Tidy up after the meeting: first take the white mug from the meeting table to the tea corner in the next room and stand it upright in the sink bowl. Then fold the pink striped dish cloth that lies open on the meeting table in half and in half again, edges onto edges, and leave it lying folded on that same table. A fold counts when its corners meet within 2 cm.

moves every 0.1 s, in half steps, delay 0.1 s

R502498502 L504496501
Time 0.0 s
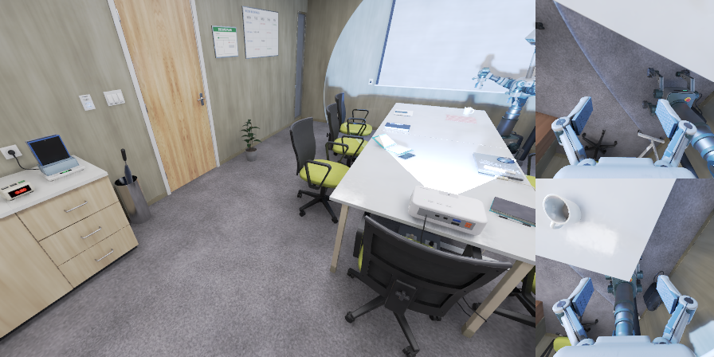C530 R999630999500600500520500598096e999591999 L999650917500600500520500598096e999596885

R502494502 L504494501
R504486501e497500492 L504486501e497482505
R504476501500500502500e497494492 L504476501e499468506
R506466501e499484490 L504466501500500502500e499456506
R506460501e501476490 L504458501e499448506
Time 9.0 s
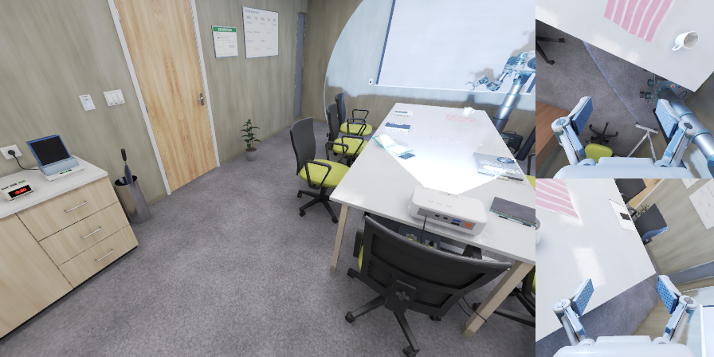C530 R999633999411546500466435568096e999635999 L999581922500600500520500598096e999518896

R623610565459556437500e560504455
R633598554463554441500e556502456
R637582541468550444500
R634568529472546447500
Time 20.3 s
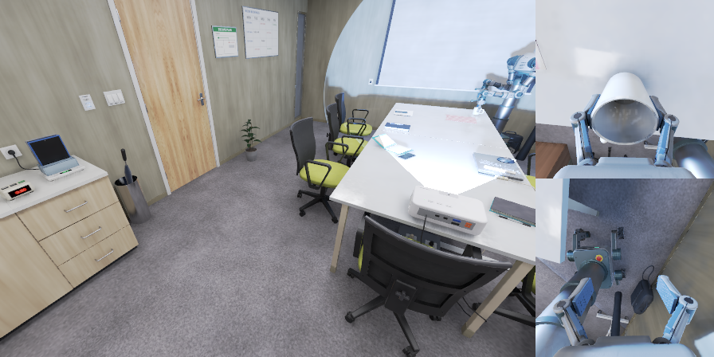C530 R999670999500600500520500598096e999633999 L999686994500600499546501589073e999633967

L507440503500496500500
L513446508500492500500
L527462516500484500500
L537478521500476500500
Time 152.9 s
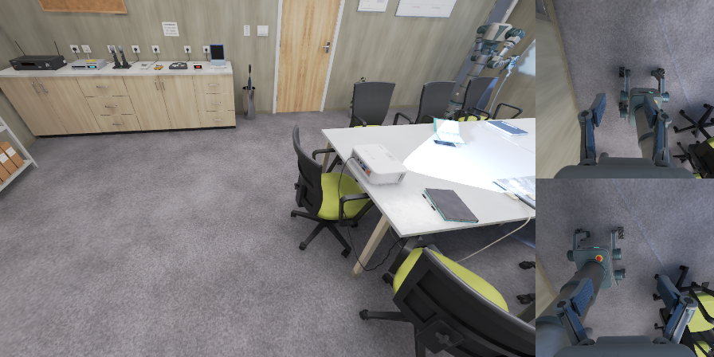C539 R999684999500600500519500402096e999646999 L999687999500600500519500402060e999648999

B526501500
B519501500
B511500500
B504500499
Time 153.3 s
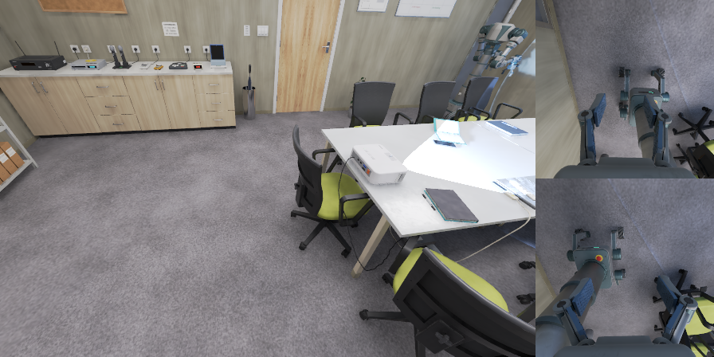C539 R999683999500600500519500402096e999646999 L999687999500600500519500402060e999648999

B503500495
B507500489
B513500482
B518501475
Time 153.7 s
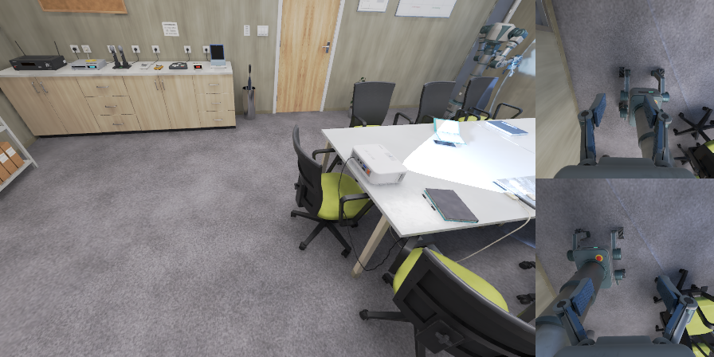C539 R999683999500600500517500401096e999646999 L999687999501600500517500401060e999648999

B523501469
B528500463
B532500456
B536500450
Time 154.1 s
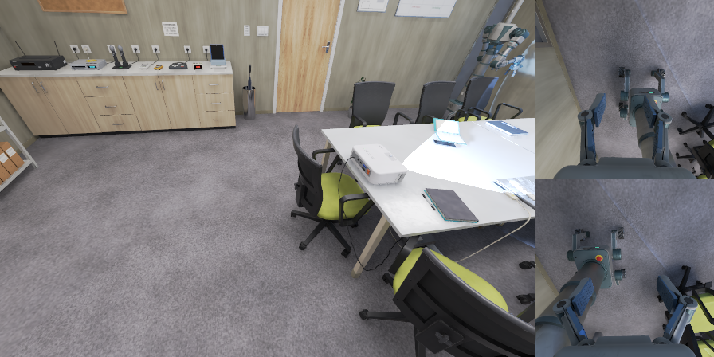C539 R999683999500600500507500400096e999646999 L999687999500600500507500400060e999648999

B540500445
B544500440
B547499435
B550499431
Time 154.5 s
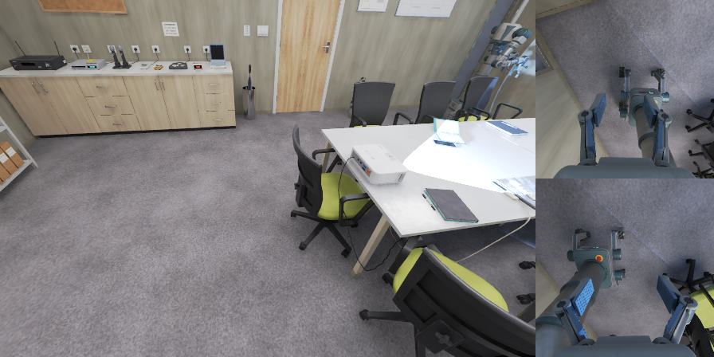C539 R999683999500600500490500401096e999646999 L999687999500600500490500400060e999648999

B553499427
B555499424
B557498421
B559498419
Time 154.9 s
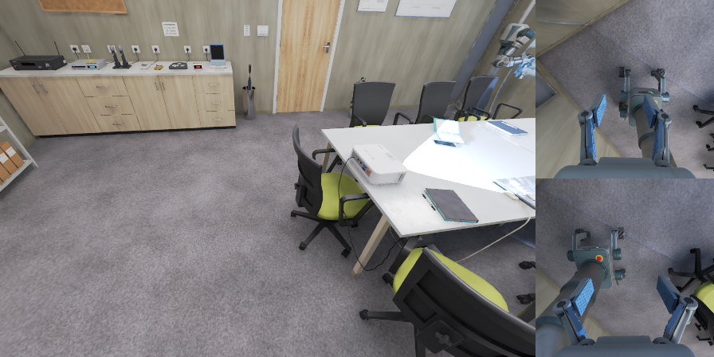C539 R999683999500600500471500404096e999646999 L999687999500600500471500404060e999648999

B561498416
B561498415
B562498415
B562498415
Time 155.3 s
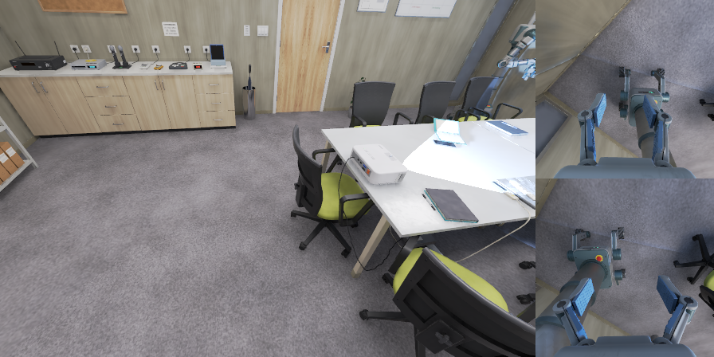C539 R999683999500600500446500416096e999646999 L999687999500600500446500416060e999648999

B562498414
B561498415
B560498417
B559498419
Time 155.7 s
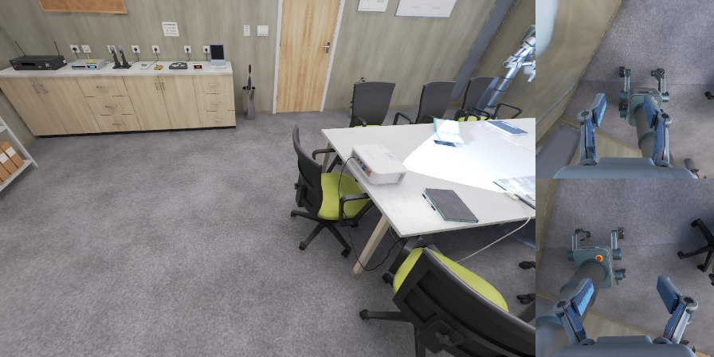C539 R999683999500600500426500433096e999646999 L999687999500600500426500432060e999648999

B558499421
B555499424
B552499427
B550499431
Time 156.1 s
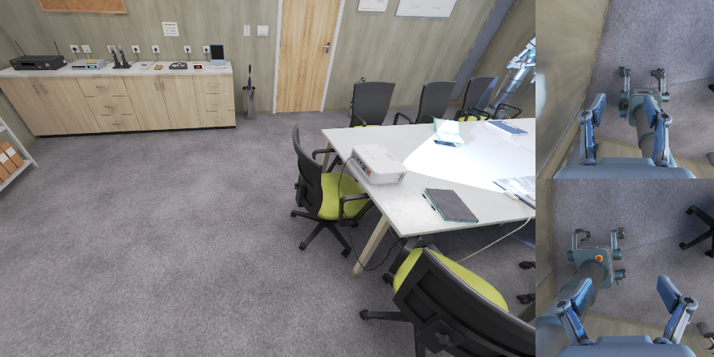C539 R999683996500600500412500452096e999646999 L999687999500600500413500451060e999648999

B547499436
B543499440
B539500445
B536500451
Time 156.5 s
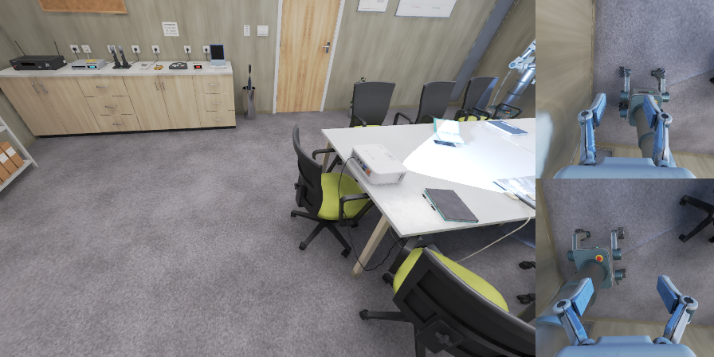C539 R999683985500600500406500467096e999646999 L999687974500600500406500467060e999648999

B532500457
B527500462
B522501469
B517501476
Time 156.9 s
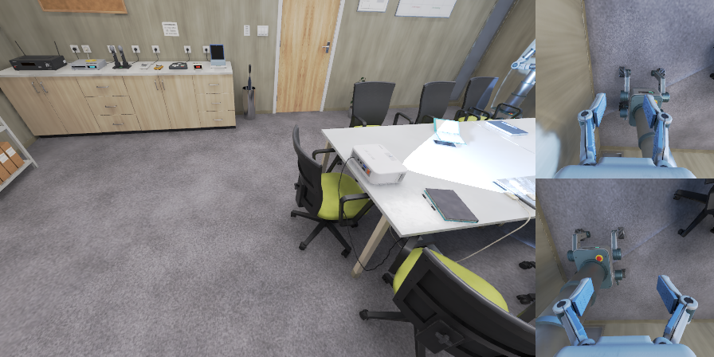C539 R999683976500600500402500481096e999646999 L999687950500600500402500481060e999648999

B513500482
B508500489
hold
hold
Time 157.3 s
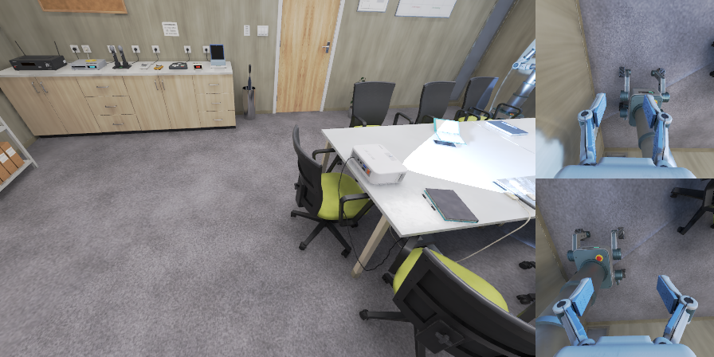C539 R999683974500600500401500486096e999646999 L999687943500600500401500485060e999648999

hold
hold
hold
hold
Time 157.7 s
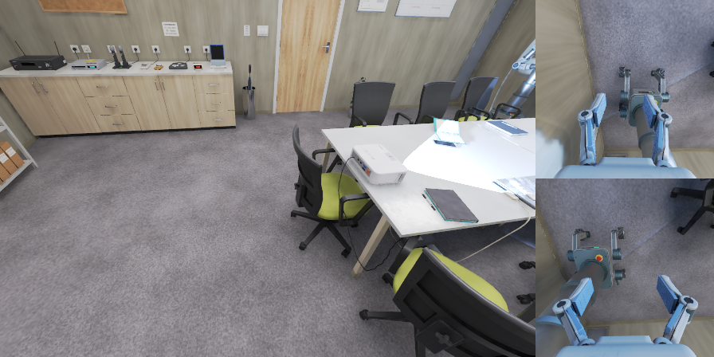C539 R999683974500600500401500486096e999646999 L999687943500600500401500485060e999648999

hold
hold
L502496514
L502494531500500500494
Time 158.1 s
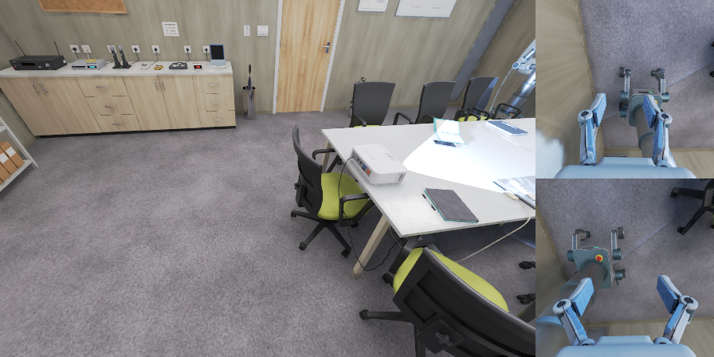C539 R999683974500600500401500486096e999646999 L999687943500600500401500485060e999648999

L502494553
L503492573500500500493
L504490585
L503490589500500500495
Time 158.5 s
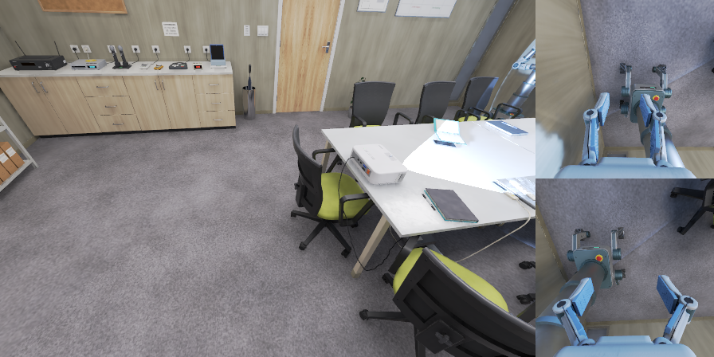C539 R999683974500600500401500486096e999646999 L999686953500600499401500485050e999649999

L503492587
L504492579502500500500
L503494559
L502496539
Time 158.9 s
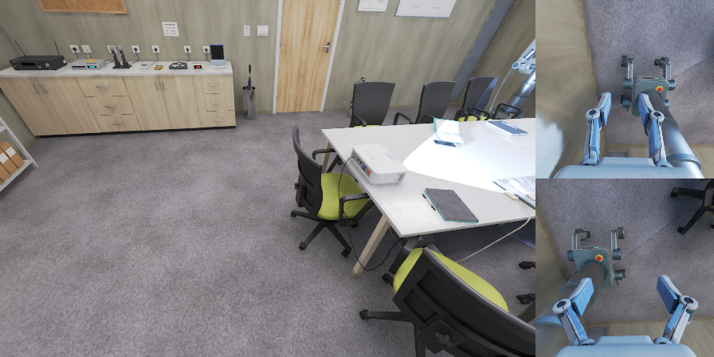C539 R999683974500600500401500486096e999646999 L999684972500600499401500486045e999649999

L501496520
hold
hold
hold
hold
